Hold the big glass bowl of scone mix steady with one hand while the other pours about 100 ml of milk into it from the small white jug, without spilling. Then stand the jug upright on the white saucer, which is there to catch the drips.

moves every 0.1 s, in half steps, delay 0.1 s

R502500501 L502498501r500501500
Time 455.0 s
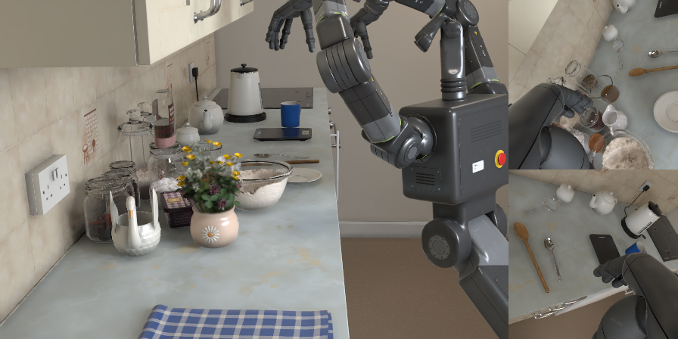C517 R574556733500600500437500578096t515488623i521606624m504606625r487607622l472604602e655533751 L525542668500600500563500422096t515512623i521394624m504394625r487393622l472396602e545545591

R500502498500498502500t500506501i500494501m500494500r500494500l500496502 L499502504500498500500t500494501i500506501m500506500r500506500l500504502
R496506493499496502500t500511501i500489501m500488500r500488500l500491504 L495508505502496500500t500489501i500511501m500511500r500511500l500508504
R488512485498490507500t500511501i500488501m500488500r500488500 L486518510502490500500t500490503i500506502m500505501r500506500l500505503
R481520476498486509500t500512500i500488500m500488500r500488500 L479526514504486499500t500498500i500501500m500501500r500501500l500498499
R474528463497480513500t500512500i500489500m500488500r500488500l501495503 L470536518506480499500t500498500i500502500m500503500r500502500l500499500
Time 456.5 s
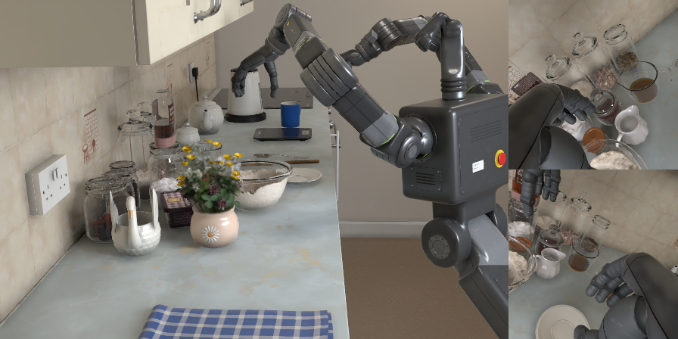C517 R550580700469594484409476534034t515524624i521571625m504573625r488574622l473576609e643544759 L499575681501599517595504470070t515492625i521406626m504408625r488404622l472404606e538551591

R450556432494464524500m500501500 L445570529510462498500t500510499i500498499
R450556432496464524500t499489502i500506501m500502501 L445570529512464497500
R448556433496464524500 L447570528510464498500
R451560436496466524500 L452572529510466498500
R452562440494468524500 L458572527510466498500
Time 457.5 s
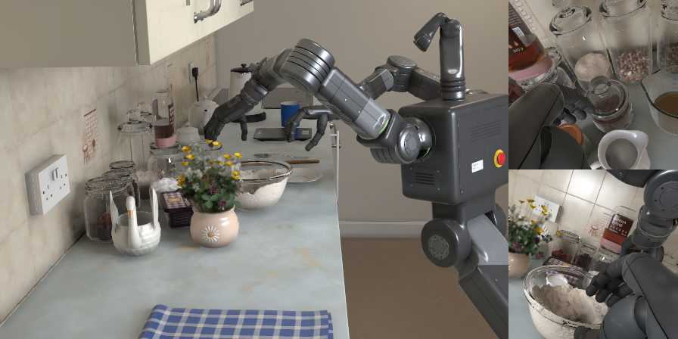C517 R528607671455579458416447490038t515521624i521573625m504573626r488574622l473576609e614575761 L478608694494595529598500520081t515501624i521405625m504405625r488404622l472404606e528547609

R491526488499494504500 L500524506
R496514493499496502500 L503514503
R500504498 L504506501500498500500
hold
L502496500
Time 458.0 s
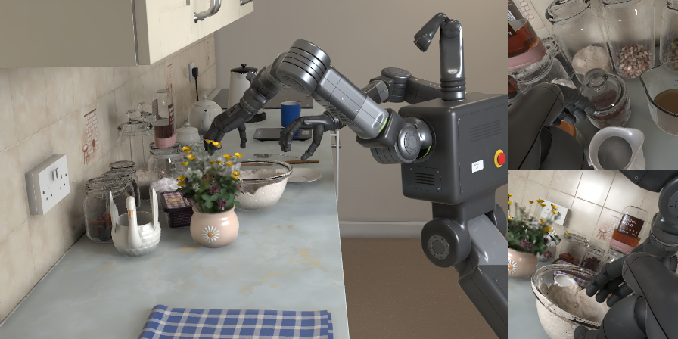C517 R526612669455577455418444487038t515521624i521573625m504573626r488574622l473576609e611584760 L478613695493595530597500525081t515501624i521405625m504405625r488404622l472404606e526548612

hold
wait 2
R504496501 L504494501
L506494500
hold
hold
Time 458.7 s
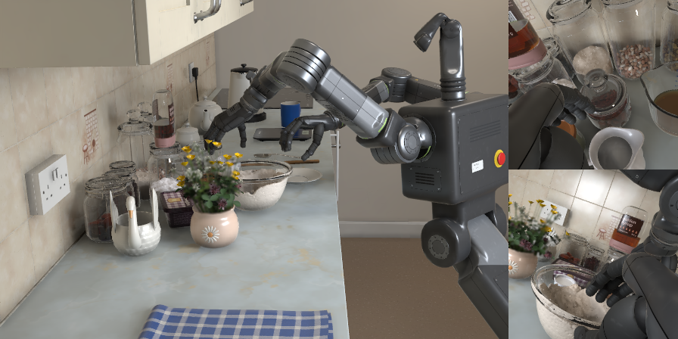C517 R526612669455577455418444487038t515521624i521573625m504573626r488574622l473576609e611584760 L478613695493595530597500525081t515501624i521405625m504405625r488404622l472404606e527548613

hold
R501500498 L502502501
R499504494 L500510502
R496512491500500502500e485530491 L501520506
R491518488e483540492 L500530508
R487526483e477544483 L501540512
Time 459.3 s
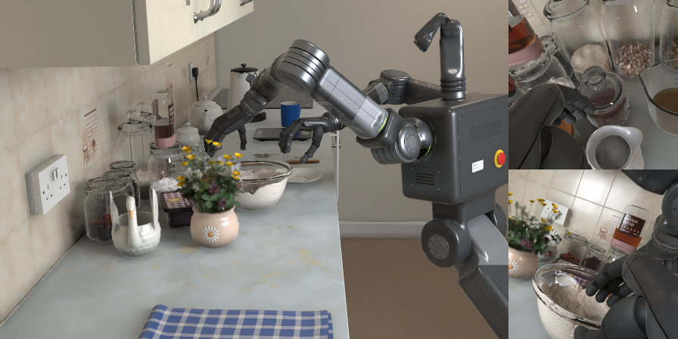C517 R525614668455577455418444487038t515521624i521573625m504573626r488574622l473576609e610585760 L478615695493595530597500525081t515501624i521405625m504405625r488404622l472404606e526548613

R485528481e479536481 L500546515
R485528481e481534482 L502544514
R488522485e483538484 L501538510500498502500
R493516487e486536487 L502528508
R496510491e491532490 L501518506
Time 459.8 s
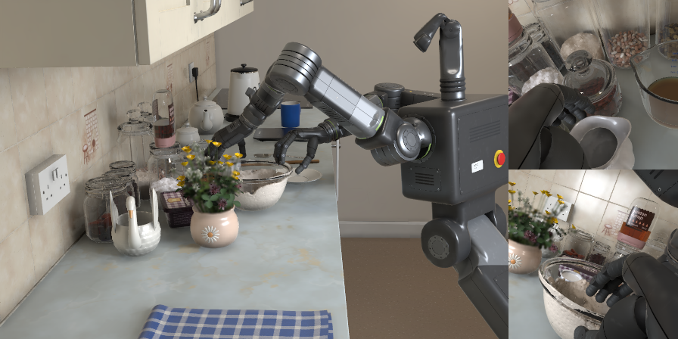C517 R521620664455577455418444487038t515521624i521573625m504573626r488574622l473576609e606595756 L477626698492595530597500525081t515501624i521405625m504405625r488404622l472404606e523550619

Re494518493
hold
hold
Rt500503500i500497500m500496500r500497500l500497500 Lt500498500i500503500m500502500r500503500l500511503
Rt500505500i500495500m500494500r500495500l500495500 Lt500495500i500505500m500505500r500505500l500513503
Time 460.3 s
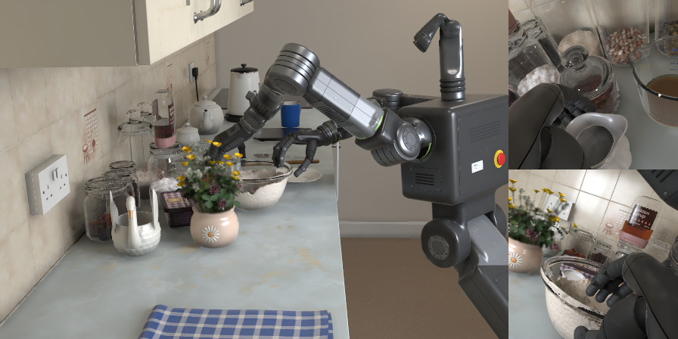C517 R520621663454577455418444487038t515521624i521573625m504573626r488574622l473576609e605599755 L477628699492595530597500526081t515501624i521405625m504405625r488404622l472404606e522551620

Rt500505500i500495500r500495500 Li500505500r500505500l500511502
Rt500504500i500495500m500494500r500495500l500495500 Lt500496500i500505500m500505500r500505500l500507500
Rt500504500i500495500m500494500r500495500l500495500 Lt500496500i500505500m500505500r500505500l500505500
Ri500495500m500494500r500495500l500495500 Lt500496500i500505500m500505500r500505500l500506500
Rt500504500i500495500m500494500r500495500l500495500 Lt500496500i500505500m500505500r500505500l500506500
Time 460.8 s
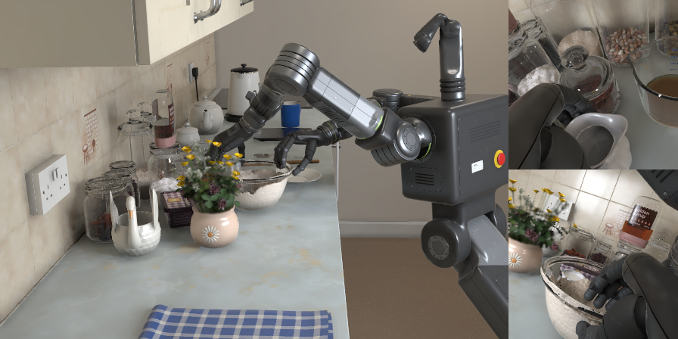C517 R520621663454577455418444487022t515527624i521565625m504564626r488566622l472568609e605599755 L477628699492595530597500526067t515495624i521413625m504413625r488412622l472420609e522551620

Rt500504500i500495500m500494500r500495500l500495500 Lt500496500i500505500m500505500r500505500l500506500
Rt500504500i500494500m500494500r500495500l500495500 Lt500496500i500505500m500505500r500505500l500506500
Rt500504500i500494500m500494499r500495500l500499500 Lt500495500i500505500m500501500r500505500l500505500
Rt500504500i500494500m500494499r500495500 Lt500495500i500505500r500505500l500505500
Rt500504500i500494500m500495500r500494500l500501500 Lt500497500i500501500m500502500r500505500l500493500
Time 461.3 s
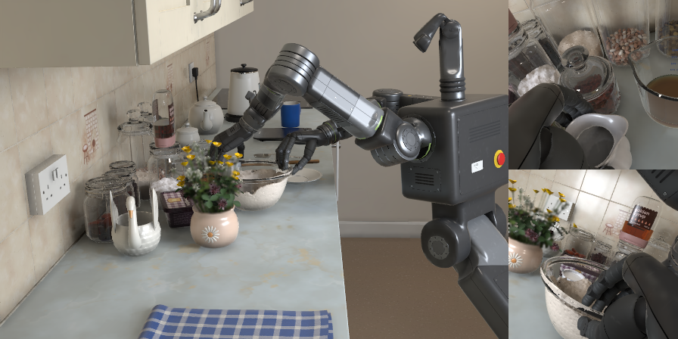C517 R520621663454577455418444487009t515532624i521557626m504555625r488558622l472563610e605599755 L477628699492595530597500526057t515490624i521420625m504417626r488420622l472429609e522551620

Rt500503499i500497499m500499500r500492500l500499500 Lt500491499i500504499m500504499
Rt501509497i499494497m500498498l500498500 Lt501484498i500508499m500506499r500502500
Rt501516494i499491496m500497497r500496498 Lt501482498i500509499m500506499r500502500
Rt501517494i499491496m500496497r501495498 Lt501481498i500510499m500508499l500501500
Rt501517494i500490496m501495498l500498499 Ll500502500
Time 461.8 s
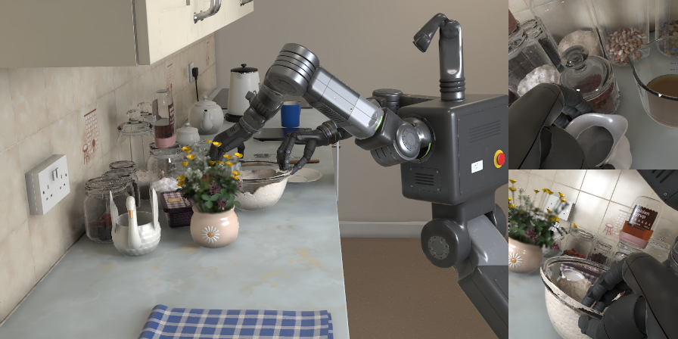C517 R520621663454577455418444487005t515535624i521556626m504553625r487554623l472563610e605599755 L477628699492595530597500525054t515488624i521421625m504418625r487422622l472422609e522551620

Rr501495498 Lr500503499
R506498500500500500500t502516495
Rm500496498l500499500
hold
hold
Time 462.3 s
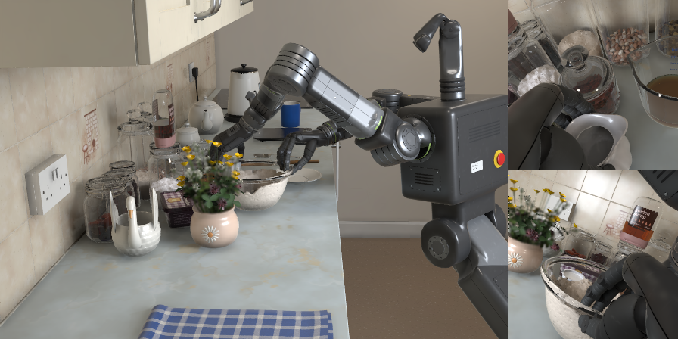C517 R520621663454577455419443486005t516535624i522555625m504553625r487553622l472562609e605599755 L477628699492595530597500525053t516488624i521421625m504418625r487423621l472424609e522550620

L502494501t501473495i499514498m500510498
L501490504t501469494i499516498m500511498r501503500
L500480508t501468493i499517497m500512498r501504500l500501500
L499468513500502500500
L498450515500504500500
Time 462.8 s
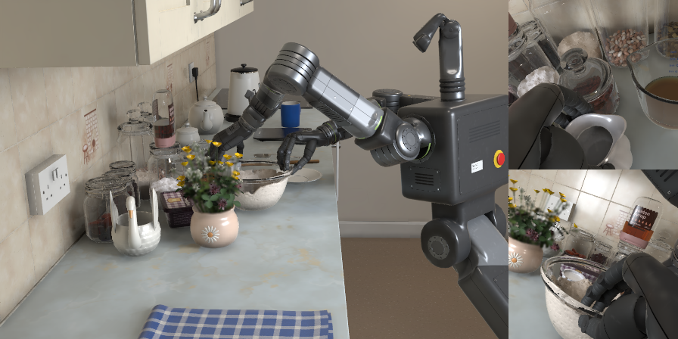C517 R520621663454577455419444486005t516535624i522555625m504553625r487553622l472562609e605599755 L476626700492595530597500526052t515487624i521421625m504419626r488423622l472424609e522550621

L497432513500504500500
L498414509500506500500
L501402504498508500500
L506400490496512501500
L512410476490514501500
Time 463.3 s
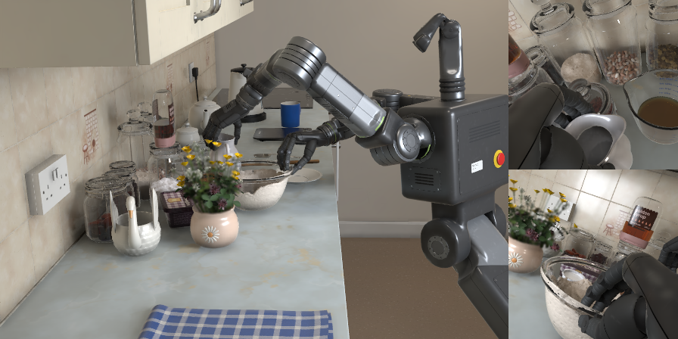C517 R520621663454577455419443486005t516535624i522555625m504553625r487553622l472562609e605599755 L475610702494595529598500521052t515487624i521422625m504419626r488423622l472424609e525547619

L521428453484518500500
L527446437478518502500
Rm500497499r501494497 L535470419471520501500
L540484405465522501500
L543494396463522499500
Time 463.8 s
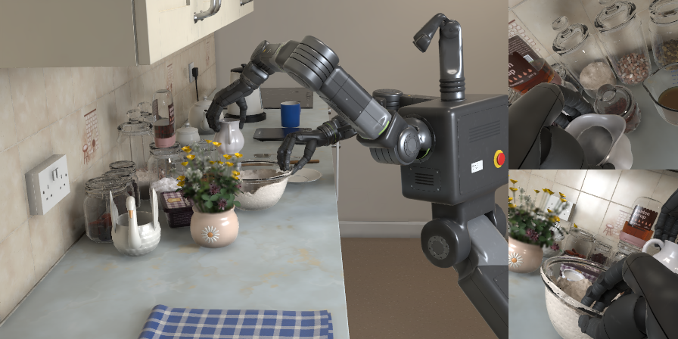C517 R520621663454577455419443486005t516535624i522555625m504553625r487553622l472562609e605599755 L481597688496599515600503506052t516487624i521422625m504418626r488423622l472424609e531546608

L543496396463522501500
L544498398463522501500
L541498403463522501500
L536498416467518500500
L531498430471514501500
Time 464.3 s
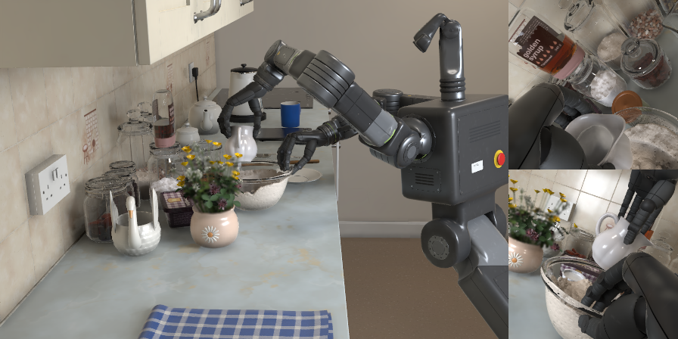C517 R520621663454577455419444486005t516535624i522555625m504553625r487553622l472562609e605599756 L490597663496599487599502487052t516487624i521422625m504418626r488423622l472424609e537552591

L524496450480510501500
L516496467485506500500
L511496485t499469493i500517497m501512497r500505499
hold
L504496501498500500500
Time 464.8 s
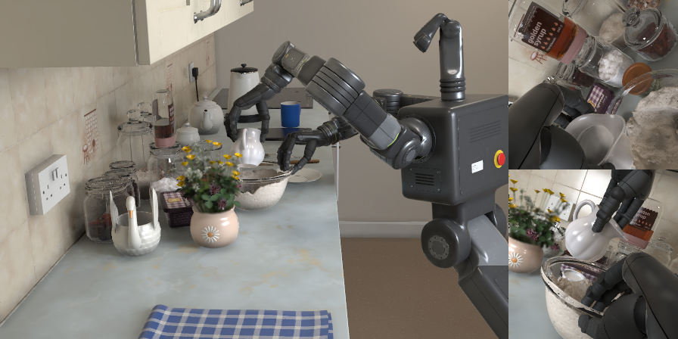C517 R520621663454577455419444486005t516535624i522555625m504553625r487553622l472562609e605599756 L494598654495597475598500481052t516487624i521422625m504418626r488423622l472424609e541555585

L502494501
hold
hold
hold
hold
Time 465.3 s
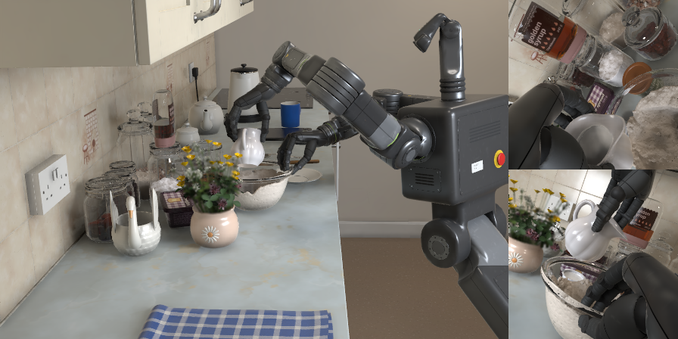C517 R520621663454577455419444487005t516535624i522555625m504553625r487553622l472562609e605599756 L494597654495597474598500481052t515487624i521422625m504418626r487423622l472424609e541555585

hold
hold
hold
hold
hold
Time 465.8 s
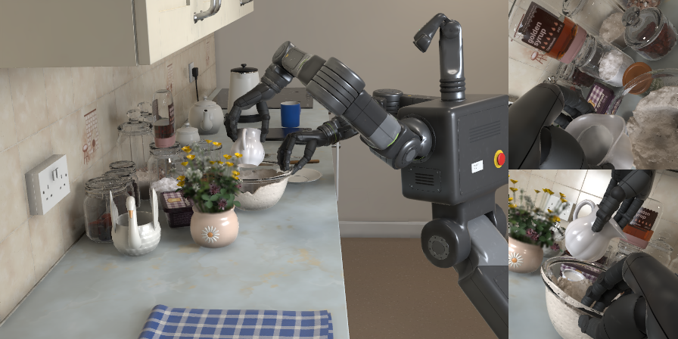C517 R520621663454577455419444487005t516535624i522555625m504553625r487553622l472562609e605599756 L494597654495597475598500481052t515487624i521422625m504418626r487423622l472424609e541555585

L502496501496500501500
L502498501490502502500
L502500501485502504500
L504504501479502505500
L504506499473500507500
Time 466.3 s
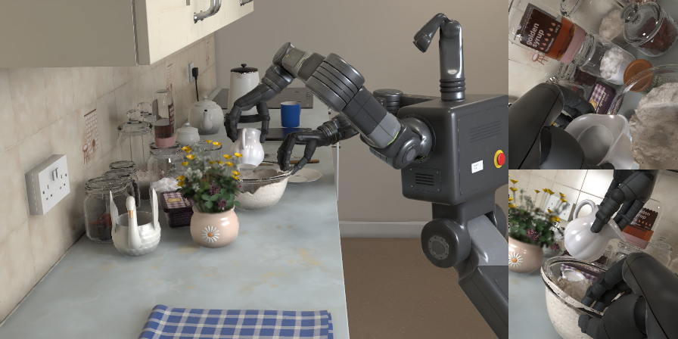C517 R520621663454577455419444487005t516535624i522555625m504553625r487553622l472562609e605599756 L494598653494595468598500480052t515487624i521422625m504418626r487423622l472424609e541553586

L502508500471500507500
L502508500473500507500
L502508500475500506500
L504508499476500504500
L504508501478500504500
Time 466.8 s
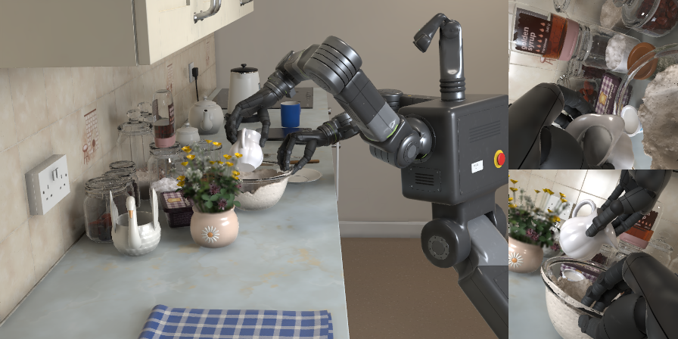C517 R520621663454577455419444486005t516535624i522555625m504553625r487553622l472562609e605599756 L493601652489585449598501480052t515487624i521422625m504418626r487423622l472424609e541545595

L503506503483500504500
L503504505485500504500e488492526
L505502505485500504500e483500521
Rt500516495r501493497l501499500 L505502505484500502500
L505502505485500504500
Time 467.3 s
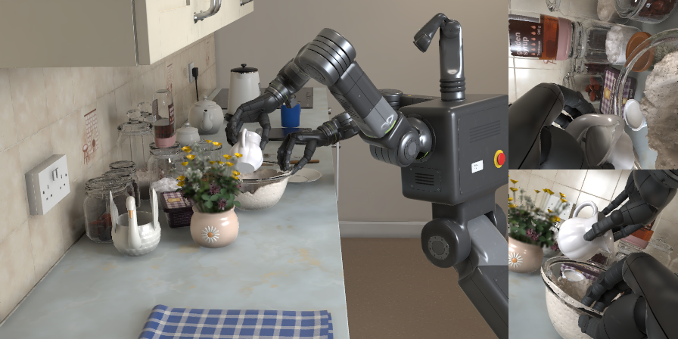C517 R520621663454577455419444486005t516535624i522555625m504553625r487553622l472562609e605599755 L494602652487577438598500480052t515487624i521422625m504418626r487423622l472424609e539542602

L503502505485500504500
L503502505485500504500
L503504505485500504500
L505502505486500503500e486500524
L505502505486500503500
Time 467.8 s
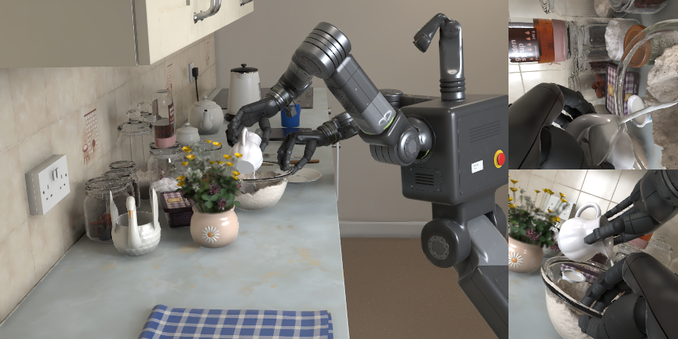C517 R520621663454577455419444487005t515535624i522555625m504553625r487553622l473562609e605599755 L494604653485569429598500480051t515487624i521422625m504418626r487423622l472424609e537539610

L505502505486500502500e478510518
L503502503485500504500
L503502505486500503500
Rr502493496l499500500 L503500503488500503500e492500518
L505500503492500502500
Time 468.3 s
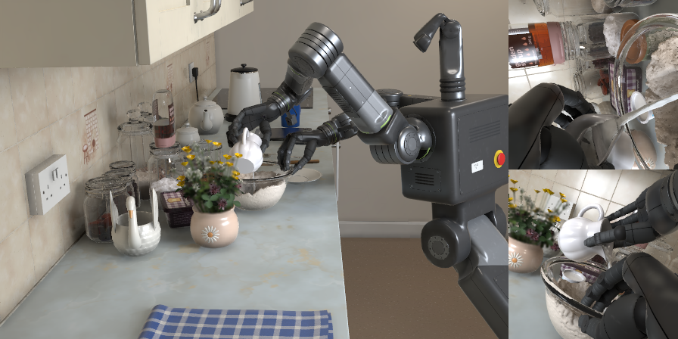C517 R520621663454577455419444487005t515535624i522555625m504553625r487553622l473562609e605599755 L494605654484560422598500480051t515487624i521422625m504418626r487423622l472424609e534539616

L505498503492500502500
Rr501494497l500499500 L505498503492500502500
L503498503492500502500
L502498501494500501500
L504498501
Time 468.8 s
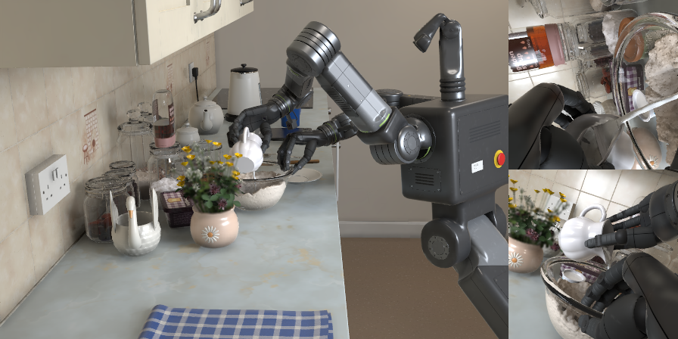C517 R520621663454577455419444487004t515535624i522555625m504553625r488553622l472562609e605599755 L494605654483555419598500480051t515487624i521422625m504418626r487423622l472424609e533539620

L504498501496500501500
hold
hold
hold
hold
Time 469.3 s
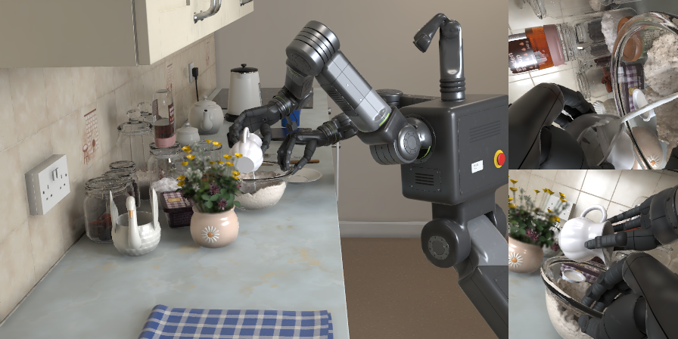C517 R520621663454577455419444487004t515535624i522555625m504553625r488553622l472562609e605599755 L494606654483554418598500480051t515487624i521422625m504418626r487423622l472424609e533539621

hold
hold
hold
hold
hold
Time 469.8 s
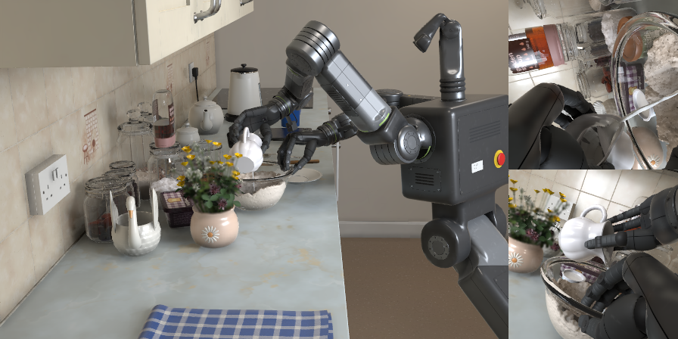C517 R520621663454577455419444487004t515535624i522555625m504553625r488553622l472562609e605599755 L494606654483554418598500480051t515487624i521422625m504418626r487423622l472424609e533539621

Rt501516495i499491497r500495497l500498500
hold
hold
hold
hold
